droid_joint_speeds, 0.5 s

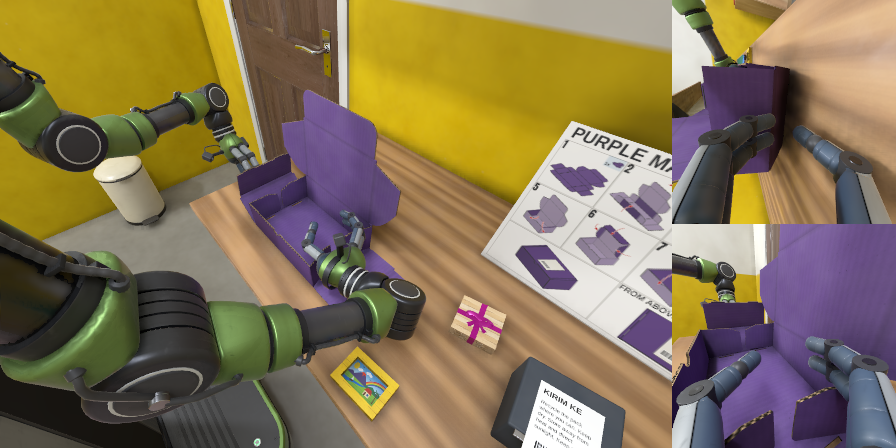R joints 12 9 56 75 -110 -34, 516 -74 904, 47 88 -1, 88 -46 12, 50, tips 0 -34 145, 12 32 146, -12 34 146. L joints 23 8 77 24 -95 -113, 486 213 870, 0 -92 -40, 0 40 -92, 19, tips 0 19 145, 12 -18 147, -12 -18 147. Torso joints 716. Base. Camera 247 -448 1371, 42 56 -71, 78 -63 -3

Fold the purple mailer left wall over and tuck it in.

[0.00, 0.01, -0.01, -0.01, -0.01, -0.01, 0.61, 0.000, -0.012, 0.002, 0.000, 0.012, 0.002, 0.000, 0.010, 0.002, -0.02, -0.02, 0.03, 0.00, 0.00, 0.03, 0.85, 0.000, 0.000, 0.000, 0.000, 0.000, 0.000, 0.000, 0.000, 0.000, 0.000, 0.000, 0.000, 0.000]
